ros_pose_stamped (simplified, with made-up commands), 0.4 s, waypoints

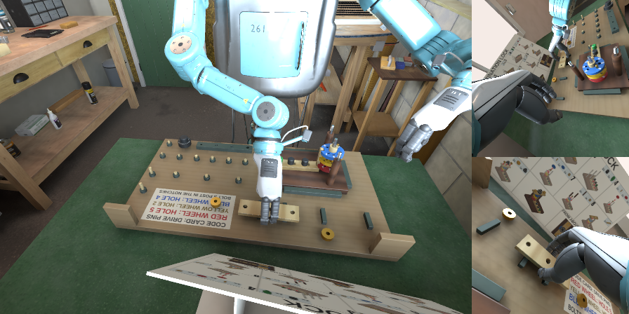R 586 23 842, 2 0 -100, 100 -2 2, 34, tips 15 23 124, 24 72 125, 6 72 125. L 493 312 971, 0 0 -100, -64 77 0, 28, tips 15 -25 125, 24 -68 126, 6 -68 125. Base. Camera 925 5 1306, -74 -12 -66, -14 99 -3
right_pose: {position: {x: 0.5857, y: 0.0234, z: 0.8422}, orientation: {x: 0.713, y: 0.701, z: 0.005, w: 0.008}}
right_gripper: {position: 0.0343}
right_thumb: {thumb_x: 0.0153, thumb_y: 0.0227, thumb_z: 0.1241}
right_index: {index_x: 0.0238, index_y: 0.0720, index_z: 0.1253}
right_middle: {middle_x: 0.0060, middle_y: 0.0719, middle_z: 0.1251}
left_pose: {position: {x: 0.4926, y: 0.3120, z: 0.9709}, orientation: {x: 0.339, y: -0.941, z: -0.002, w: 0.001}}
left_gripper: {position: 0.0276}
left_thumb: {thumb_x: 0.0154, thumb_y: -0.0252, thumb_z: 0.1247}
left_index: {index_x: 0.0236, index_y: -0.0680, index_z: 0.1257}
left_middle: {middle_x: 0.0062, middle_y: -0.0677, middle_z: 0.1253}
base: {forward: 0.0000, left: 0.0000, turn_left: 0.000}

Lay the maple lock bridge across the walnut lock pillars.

right_pose: {position: {x: 0.5816, y: 0.0275, z: 0.9006}, orientation: {x: 0.713, y: 0.701, z: 0.002, w: 0.005}}
right_gripper: {position: 0.0197}
right_thumb: {thumb_x: 0.0164, thumb_y: 0.0440, thumb_z: 0.1186}
right_index: {index_x: 0.0229, index_y: 0.0598, index_z: 0.1232}
right_middle: {middle_x: 0.0055, middle_y: 0.0604, middle_z: 0.1216}
left_pose: {position: {x: 0.4927, y: 0.3117, z: 0.9709}, orientation: {x: 0.339, y: -0.941, z: -0.002, w: 0.001}}
left_gripper: {position: 0.0275}
left_thumb: {thumb_x: 0.0161, thumb_y: -0.0254, thumb_z: 0.1247}
left_index: {index_x: 0.0246, index_y: -0.0676, index_z: 0.1248}
left_middle: {middle_x: 0.0062, middle_y: -0.0675, middle_z: 0.1254}
base: {forward: -0.0001, left: -0.0005, turn_left: 0.000}
